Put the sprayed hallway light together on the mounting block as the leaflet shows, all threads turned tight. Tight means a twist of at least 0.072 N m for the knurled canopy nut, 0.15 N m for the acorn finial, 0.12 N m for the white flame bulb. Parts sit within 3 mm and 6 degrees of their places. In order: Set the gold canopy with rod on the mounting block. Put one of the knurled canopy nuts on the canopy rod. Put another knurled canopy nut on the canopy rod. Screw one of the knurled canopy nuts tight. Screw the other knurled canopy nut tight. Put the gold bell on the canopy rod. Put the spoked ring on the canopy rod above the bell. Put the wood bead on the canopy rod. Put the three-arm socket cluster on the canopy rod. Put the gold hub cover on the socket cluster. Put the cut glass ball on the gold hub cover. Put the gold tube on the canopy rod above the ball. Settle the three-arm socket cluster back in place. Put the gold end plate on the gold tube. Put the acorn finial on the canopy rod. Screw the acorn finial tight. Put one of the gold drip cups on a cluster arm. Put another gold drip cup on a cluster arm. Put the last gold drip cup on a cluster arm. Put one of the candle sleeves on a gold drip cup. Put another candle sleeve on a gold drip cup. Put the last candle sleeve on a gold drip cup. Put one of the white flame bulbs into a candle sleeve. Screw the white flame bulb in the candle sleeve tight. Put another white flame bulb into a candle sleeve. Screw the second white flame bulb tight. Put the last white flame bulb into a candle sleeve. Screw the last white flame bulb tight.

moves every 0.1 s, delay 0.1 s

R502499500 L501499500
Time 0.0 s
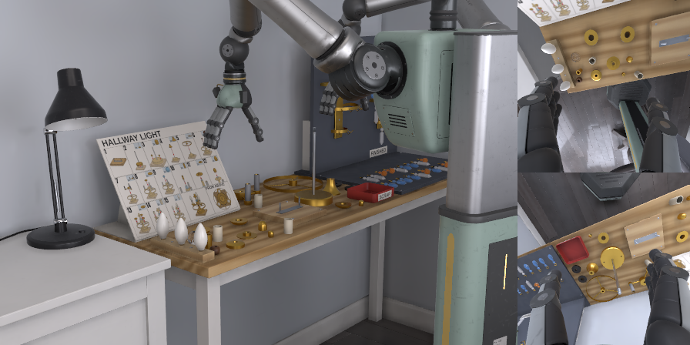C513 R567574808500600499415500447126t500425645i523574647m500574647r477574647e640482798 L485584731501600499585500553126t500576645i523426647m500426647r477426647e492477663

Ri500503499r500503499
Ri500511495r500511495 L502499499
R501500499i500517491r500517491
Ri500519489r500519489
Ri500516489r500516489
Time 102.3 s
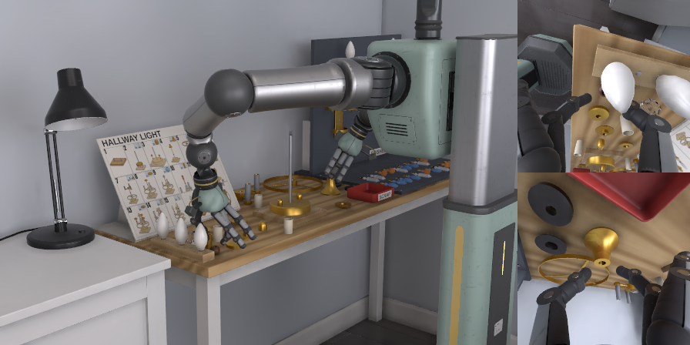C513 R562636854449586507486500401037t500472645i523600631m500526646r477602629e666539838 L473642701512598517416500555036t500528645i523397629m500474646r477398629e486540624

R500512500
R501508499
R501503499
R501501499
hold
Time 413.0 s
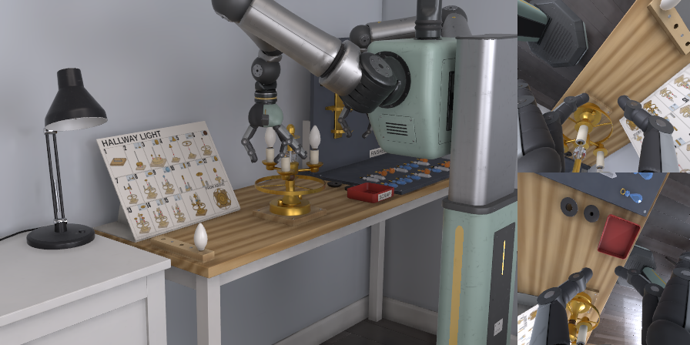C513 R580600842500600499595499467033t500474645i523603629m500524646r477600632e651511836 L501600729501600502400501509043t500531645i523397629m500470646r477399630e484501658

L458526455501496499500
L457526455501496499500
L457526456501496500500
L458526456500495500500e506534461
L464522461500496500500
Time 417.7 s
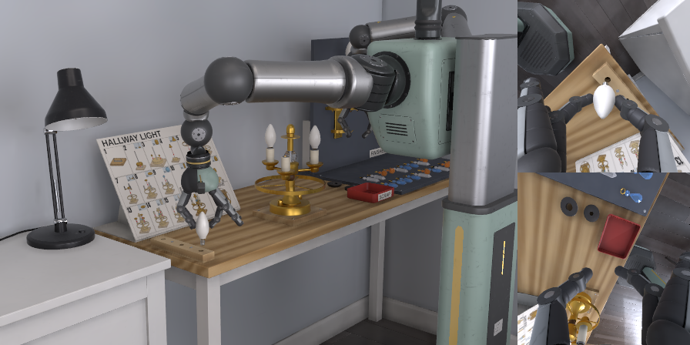C513 R580599841500600500595499467033t500474645i523603629m500524646r477600632e651510836 L467627696504600506400504495028t500524644i523410639m500478646r477412641e485533625

L530473540500492500500i500505503r500499499
L534472546500491499500e486479537
L536471548500491499500i500505503e487475543
L537470549500490500500e489473548
L538470549500490500500e494467551
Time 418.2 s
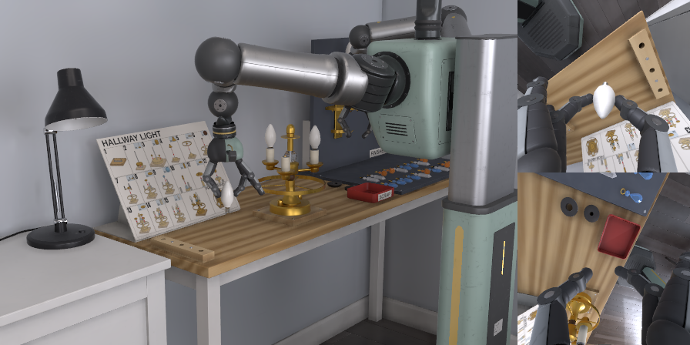C513 R580600842501600499595499467033t500474645i523603629m500524646r477600632e651510836 L483614717503600506402504481028t500524644i523415642m500478646r477415643e480525640

L538470549501490500500e498468552
L537470548501490499500e503471552
L536470548501490499500e510465554
L536470548500490499500e514467555
L536470548500490500500e515475553
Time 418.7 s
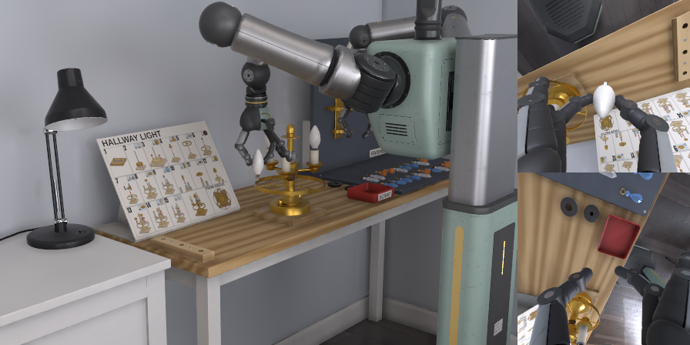C513 R580599842500600500595499467033t500474645i523603629m500524646r477600632e651510836 L504596746502600506408504461028t500524644i523416643m500478646r477416643e482503673

L536471547501491500500e517482550
L532475541501492499500e518486543
L527479534500493499500e520484536
L518487523500495500500e517485525
L511495513501497500500e511491514
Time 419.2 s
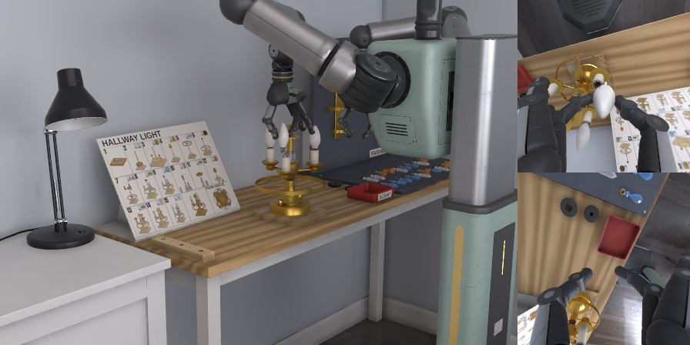C513 R581600842500600499595500467033t500474645i523603629m500524646r477600632e651510836 L520584767501600506414504449028t500524644i523416643m500478646r477416643e493494695

L505500506e505497507
L501500502501499500500
hold
L501499499
hold
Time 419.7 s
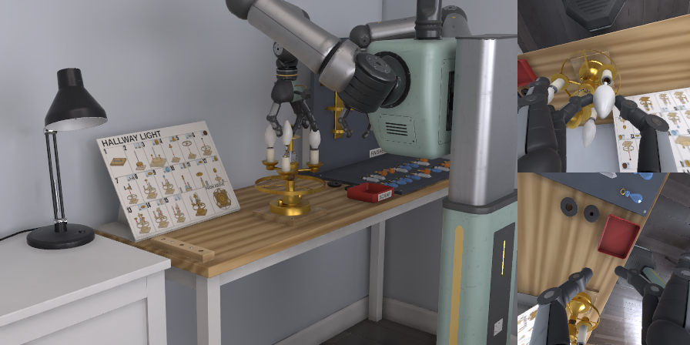C513 R580600842500600499595499467033t500474645i523603629m500524646r477600632e651510836 L521585769501600507415504447028t500524644i523416643m500478646r477416643e494493697

hold
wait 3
L500500498
L499500497
hold
hold
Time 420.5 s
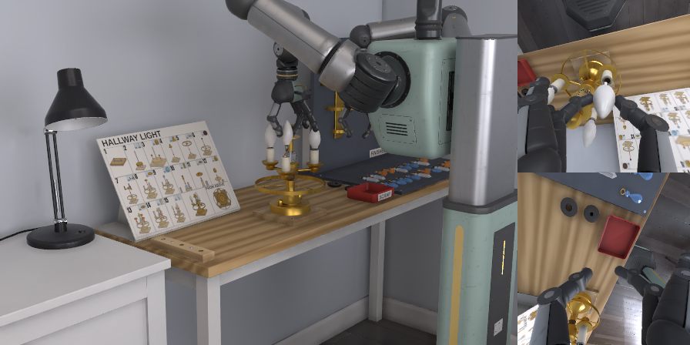C513 R581600842500600499595500467033t500474645i523603629m500524646r477600632e651510836 L521585769501600507415504447028t500524644i523416643m500478646r477416643e494493696

hold
L499504498
L498509497
L498511497500500499500
L499509498
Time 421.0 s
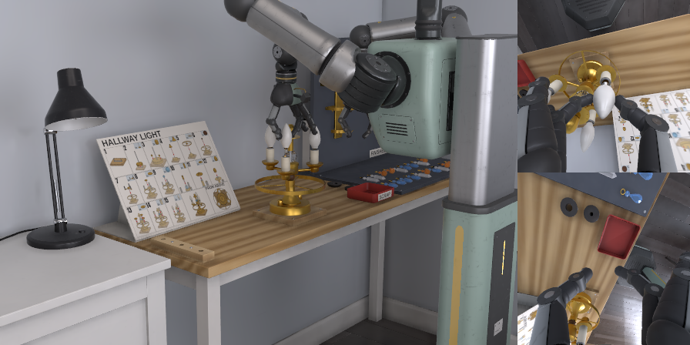C513 R581600842500600499595500467033t500474645i523603629m500524646r477600632e651510836 L520588769501600507415505447028t500524644i523416643m500478646r477416643e493495697

hold
hold
L500499498
hold
hold
L500502498
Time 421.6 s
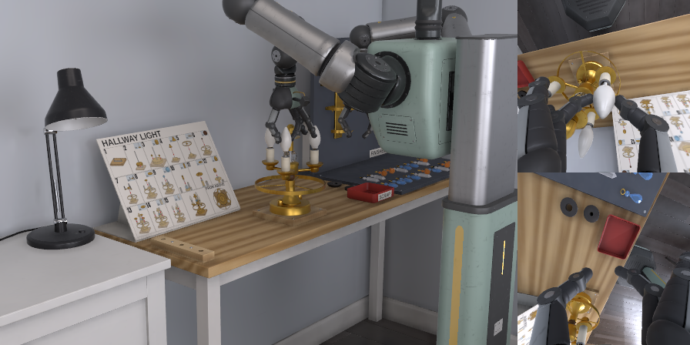C513 R581600842500600499595500467033t500474645i523603629m500524646r477600632e651510836 L520589768502600507415505447028t500524644i523416643m500478646r477416643e492496697

L501504498
L501504498500504501500
L500504498500511502500
L500502498500528502500
L500501497500545503500e505492500
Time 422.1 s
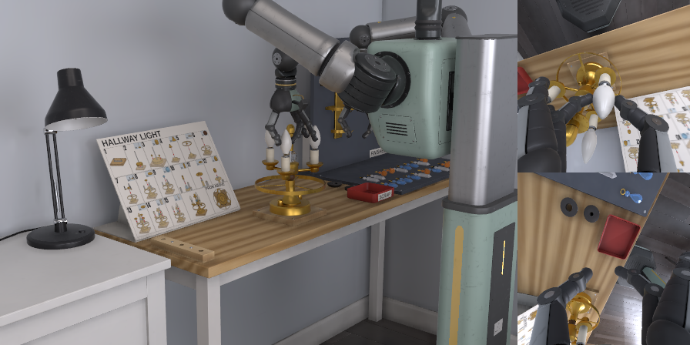C513 R581600842500600499595499467033t500474645i523603629m500524646r477600632e651510836 L520591769501600507409504458028t500524644i523416643m500478646r477416643e492496698

L500501497501553504500
L500501497501555505500
L500501497500556505500e508490502
L500500497500556505500
L499500498500556504500e509489501
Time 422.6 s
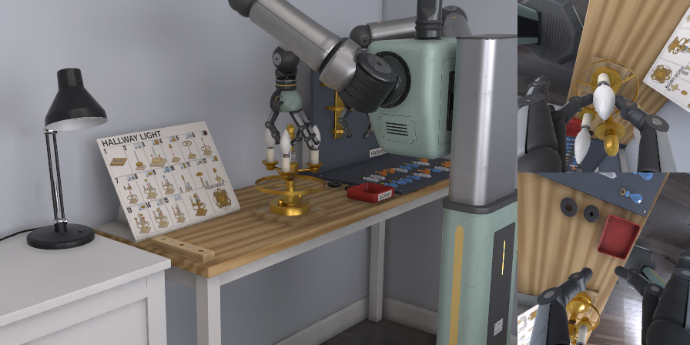C513 R581600842500600499595500467033t500474645i523603629m500524646r477600632e651510836 L520591768501600507421497561028t500524645i523416643m500479645r477416643e496490697

L499500498500555504500
L499500498501555505500
L499500498501556505500e509490501
L499500498501555504500
L500500499501554504500
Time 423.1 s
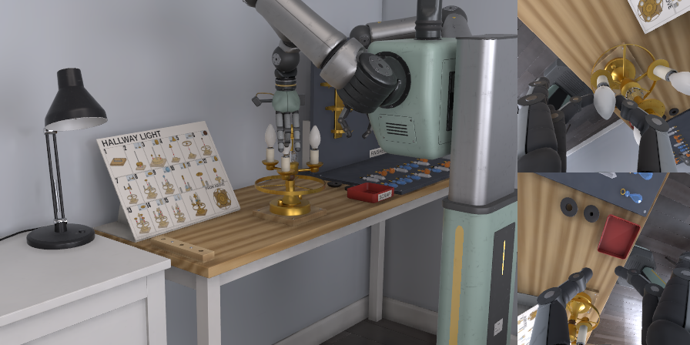C513 R581600842500600499595499467033t500474645i523603629m500524646r477600632e651511836 L520592768501600506512494599028t500525645i523416643m500479645r477416643e501485697

L500500498501555504500e510489502
L500500498501556504500
L500499498501556504500
L500500498501556504500i500501500m500511497e503499501
L500500498501555504500
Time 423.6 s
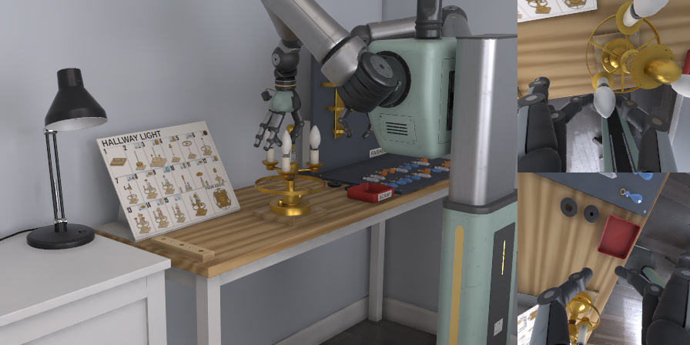C513 R581600842500600499595499467033t500474645i523603629m500524646r477600632e651510836 L520592768501600506591497541027t500524644i523417643m500479645r477416643e505480698

L500500498501555504500t500490497i500502501
L500500498501555504500i500503501
L500500498500552504500
L500500498500533503500
L500499498500512501500i500502501
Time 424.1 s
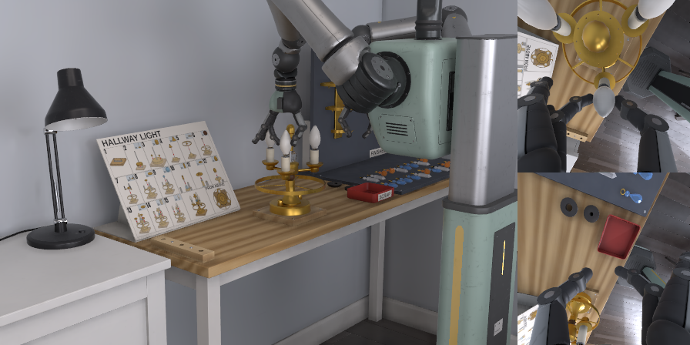C513 R581600842500600499595500467033t500474645i523603629m500524646r477600632e651510836 L520592768501600506589502455027t500523644i523421644m500479646r477416643e509477698

hold
hold
L500499499t500494498m500510497r500497498
L499499499501499500500t500498499m500503499r500499499
L499499499501498500500t500501500i500499500m500499500r500499500
L500499499500493500500
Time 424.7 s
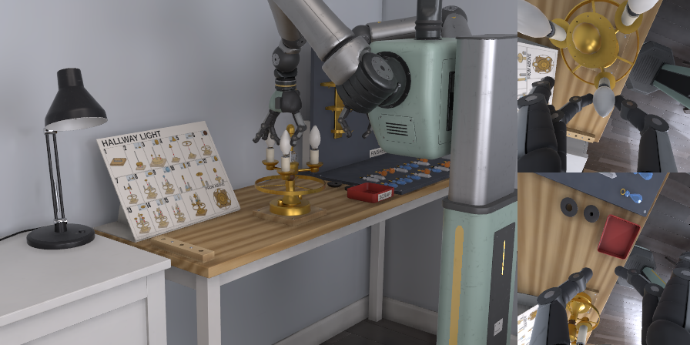C513 R581600842500600499595499467033t500474645i523603629m500524646r477600632e651510836 L520592768501600507589502454029t500524644i523422645m500478646r477417644e509477698

L500499499500475498500m500499500r500498499
L500499498500455496500t500501500m500499500
L499499498500446496500t500502500i500496498m500497500r500496498e489510500
L500499498500445496500t500502500
L501500499500444496500
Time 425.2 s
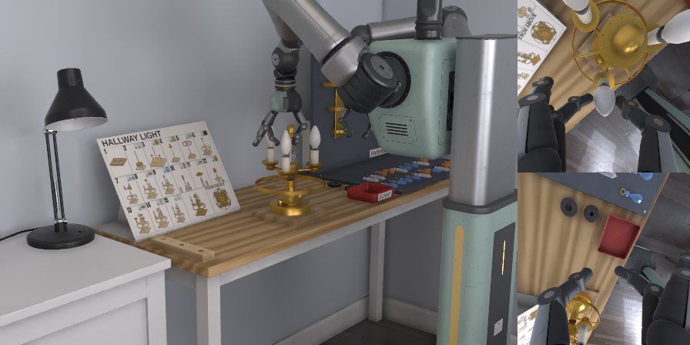C513 R580600842500600499595499467033t500474645i523603629m500524646r477600632e651510836 L520592768501600507598498518034t500527644i523419644m500475646r477414642e504481697

L501500498499444496500i500495497r500495497e490511501
L500499498499444496500i500489493r500490493
L500499498500444496500i500488492r500492495
L501500498500445496500t500501500i500488492r500494495e491510501
L501500498500445496500i500491493r500494495
